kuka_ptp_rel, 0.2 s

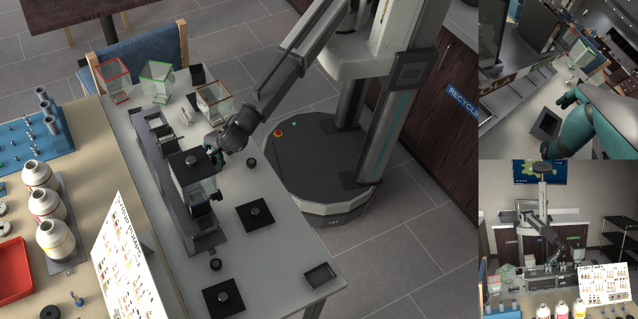R joints -45 76 185 -34 -91 115, 564 360 84, 0 0 -100, 40 -91 0, 72, tips 15 4 122, 23 91 123, 6 91 123, -8 31 78, -18 33 70. Torso joints 689. Base. Camera 617 1307 1322, -9 -59 -80, -99 16 -1

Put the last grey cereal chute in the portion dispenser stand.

PTP_REL {A1 0.01, A2 -0.26, A3 0.8, A4 0.00, A5 0.22, A6 0.14}
GRIP(72.4)
